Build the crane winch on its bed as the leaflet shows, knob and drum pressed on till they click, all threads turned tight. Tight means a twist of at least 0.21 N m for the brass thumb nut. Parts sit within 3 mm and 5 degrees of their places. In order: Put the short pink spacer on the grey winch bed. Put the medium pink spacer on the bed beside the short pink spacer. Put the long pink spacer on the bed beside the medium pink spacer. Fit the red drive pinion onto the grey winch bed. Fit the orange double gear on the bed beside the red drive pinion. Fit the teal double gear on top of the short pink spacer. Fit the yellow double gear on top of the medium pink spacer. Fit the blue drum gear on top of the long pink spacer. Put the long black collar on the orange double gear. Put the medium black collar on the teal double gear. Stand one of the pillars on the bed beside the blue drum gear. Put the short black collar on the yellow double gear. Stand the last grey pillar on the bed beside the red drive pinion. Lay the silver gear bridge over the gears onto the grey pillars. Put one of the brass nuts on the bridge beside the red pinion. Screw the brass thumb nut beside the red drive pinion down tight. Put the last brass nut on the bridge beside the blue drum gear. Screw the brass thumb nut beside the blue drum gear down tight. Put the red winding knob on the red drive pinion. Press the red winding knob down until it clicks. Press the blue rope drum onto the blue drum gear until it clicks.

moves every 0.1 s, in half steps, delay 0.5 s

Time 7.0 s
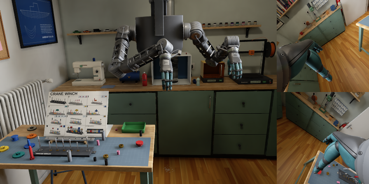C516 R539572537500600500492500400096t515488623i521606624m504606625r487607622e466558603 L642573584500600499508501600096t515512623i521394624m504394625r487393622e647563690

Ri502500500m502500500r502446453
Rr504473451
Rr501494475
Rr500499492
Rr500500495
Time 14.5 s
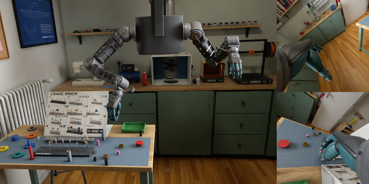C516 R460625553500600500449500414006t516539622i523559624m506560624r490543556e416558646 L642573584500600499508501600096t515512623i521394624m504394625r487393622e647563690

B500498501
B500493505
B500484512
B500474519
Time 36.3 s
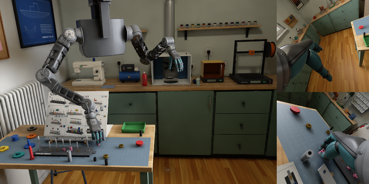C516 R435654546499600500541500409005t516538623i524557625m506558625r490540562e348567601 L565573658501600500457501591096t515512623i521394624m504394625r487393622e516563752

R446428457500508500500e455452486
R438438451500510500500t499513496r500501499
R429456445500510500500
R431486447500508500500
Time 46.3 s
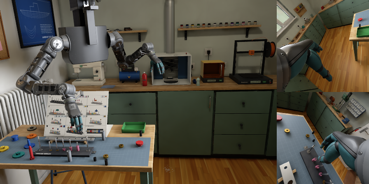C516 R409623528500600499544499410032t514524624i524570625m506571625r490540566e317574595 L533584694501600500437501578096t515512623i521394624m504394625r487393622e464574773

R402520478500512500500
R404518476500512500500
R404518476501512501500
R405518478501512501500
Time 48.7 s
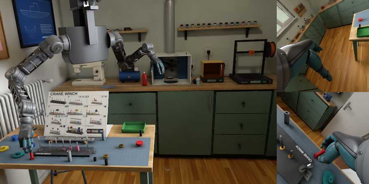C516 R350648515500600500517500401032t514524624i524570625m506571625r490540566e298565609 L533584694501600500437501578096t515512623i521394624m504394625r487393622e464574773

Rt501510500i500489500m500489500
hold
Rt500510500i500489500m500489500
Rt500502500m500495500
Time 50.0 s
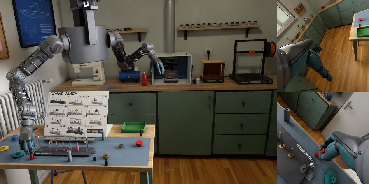C516 R350649515500600500517500401007t515535624i524557625m506558625r490541564e299566609 L533584694501600500437501578096t515512623i521394624m504394625r487393622e464574773

R507434505501488499500
R520432514501486499500
R539440529500486500500t499513495r500501498
R554458545500486500500e488482505
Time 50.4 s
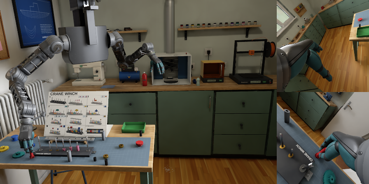C516 R350645515500600500518500402005t516536623i523556625m506556625r490540560e296563608 L533584694501600500437501578096t515512623i521394624m504394625r487393622e464574773

R562476552500488500500e496494504
R561492550500488500500
R554504545501486499500
R539510532503488500500
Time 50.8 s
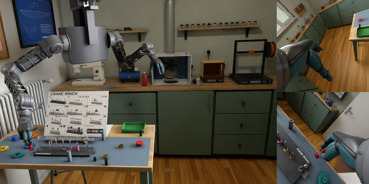C516 R354631518500600500527500404005t516536623i523556625m506556625r490542557e291555608 L533584693501600500437501578096t515512623i521394624m504394625r487393622e464574773

R520516517501490501500
R508514506500492500500t498513496i499493498r500501499
hold
hold
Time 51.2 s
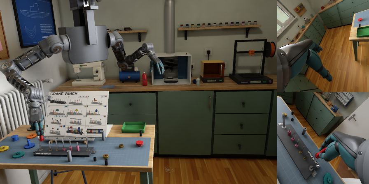C516 R367628529500600500537500407005t516536623i523556625m506556625r490542556e291555609 L533584694501600500437501578096t515512623i521394624m504394625r487393622e464574773

hold
R497504500495500494500t499507498i500497499m500496499
R497508500491500490500
R499512501492500491500t499507498
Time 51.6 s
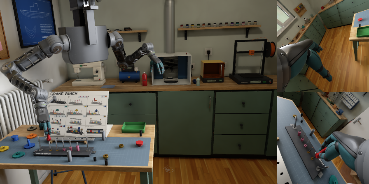C516 R370631531500600500542500409005t515536623i523556625m506556625r490543556e292555608 L533584694501600500437501578096t515512623i521394624m504394625r487393622e464574773

R499512499t499506498i499498499m500496498
R500512497t499505498
R500514500r500500501
Rt500508498i499497499m500496498
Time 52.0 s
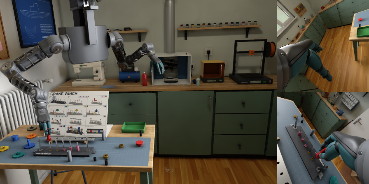C516 R369632531504600497542496409006t514535624i524556625m506557626r490543555e291557611 L533584694501600500437501578096t515512623i521394624m504394625r487393622e464574773

Rt501513496i499495498m500494497
Rt502514496i499494498m500493497
hold
hold
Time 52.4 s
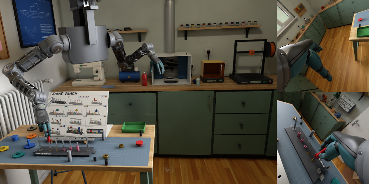C516 R369633530506600495542493409006t513535623i523556625m506556625r490543555e292559613 L533584693501600500437501578096t515512623i521394624m504394625r487393622e464574773

R498506504
hold
R497506505
R497506505t502511496m500493497r500500499
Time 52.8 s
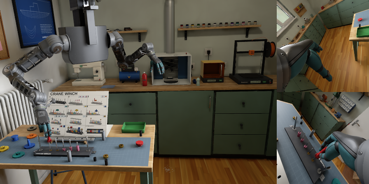C516 R370634530506600495542493409005t513536623i524556625m506557625r490543556e292559613 L533584693501600500437501578096t515512623i521394624m504394625r487393622e464574773

R497506508m500494497
hold
R500506503
R501506499t502513496
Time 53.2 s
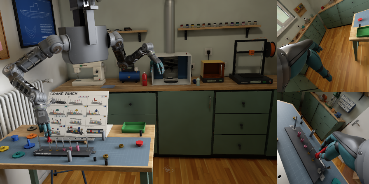C516 R369633531506600495542493409005t513536623i524556625m506557625r490543556e292559613 L533584694501600500437501578096t515512623i521394624m504394625r487393622e464574773

R500506497m500493498
R500506500m500493497
hold
hold
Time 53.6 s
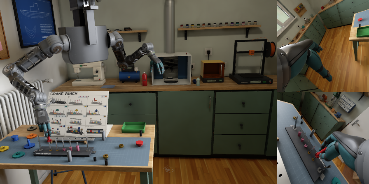C516 R369634531506600495542493409005t514536623i524556625m506556624r490543555e291559613 L533584694501600500437501578096t515512623i521394624m504394625r487393622e464574773

R500526503
R499546501t502512496m499494497
R498558504
R501548501
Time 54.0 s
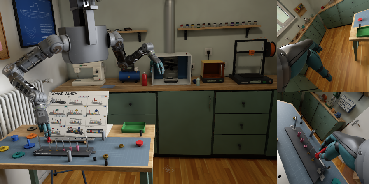C516 R369634530506600495542493409005t514536623i524556625m506556625r490543555e292559613 L533584693501600500437501578096t515512623i521394624m504394625r487393622e464574773

R500532500
R501522501
R500510500t503513496m500495499
hold
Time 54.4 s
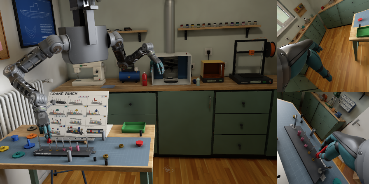C516 R369640531505600495542494409005t514536623i524556625m506556624r490543555e294563613 L533584694501600500437501578096t515512623i521394624m504394625r487393622e464574773

hold
Rt502512496m500496498
Rt501508497i499495498m500498498
Rt500503499i500498499m500499499
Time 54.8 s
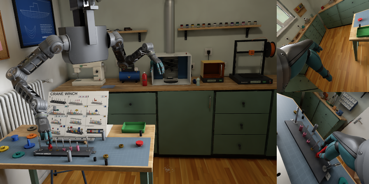C516 R369646531505600495541493409005t514536623i524556625m505555624r490543555e296565614 L533584694501600500437501578096t515512623i521394624m504394625r487393622e464574773

R500496500t500499500i500501500m500501500
R500494500t500497500i500503500m500503501
R500490500t500495500i500505500m500505500
R501474499500492500500t500486500i500516500m500517500r500498504
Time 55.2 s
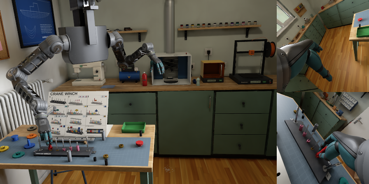C516 R369646531505600495542493409005t515536624i524556625m505555625r490543555e296565614 L533584694501600500437501578096t515512623i521394624m504394625r487393622e464574773

R500454500501484501500t500489500i500513500m500514500r500497506
R496432498501476501500t500493500r500498508e464406451
R493422507501472501500m501502500e464390454
R477436528501470501500r500500504e463412495
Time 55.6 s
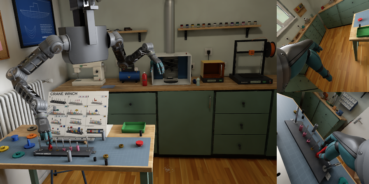C516 R369645531505600495541493409012t515532624i524559625m505559625r490543555e295565614 L533584694501600500437501578096t515512623i521394624m504394625r487393622e464574773

R458462551504470502500e464448541
R438492566504470502500e465472569
R430512568501470501500r500500501e472486579
R428528567500470503500e481506587
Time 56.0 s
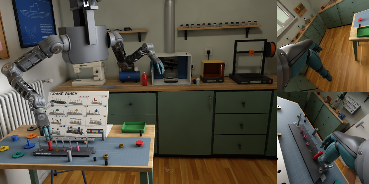C516 R369634531505600496553494416036t515522624i524572625m505572625r490540563e289547606 L533584694501600500437501578096t515512623i521394624m504394625r487393622e464574773

R430534568500470503500e492526593
R431538567501470501500e505544598
R431540567501470501500e517556600
R434538567501468501500e529560598
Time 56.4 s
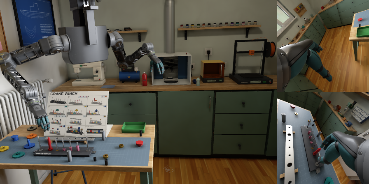C516 R356628544504600499573496431036t514521624i524572625m506572625r490540566e281540618 L533584694501600499437501578096t515512623i521394624m504394625r487393622e464574773

R434538567500468503500e536558588
R433538566500468503500e541554576
R433538566500470503500e543550563
R440534559500470503500e541544546
